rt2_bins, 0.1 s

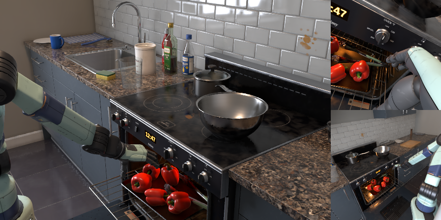R 429 239 464, 5 27 -96, 80 57 20, 96, tips 15 -12 123, 21 106 124, 4 106 125, -13 107 122, -28 104 102. Camera 729 -832 1151, -17 91 -39, 98 18 -1

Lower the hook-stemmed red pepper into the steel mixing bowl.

0 127 136 119 134 127 119 0 128 128 128 128 128 128 128 128 128 128 128 128 128 128 128
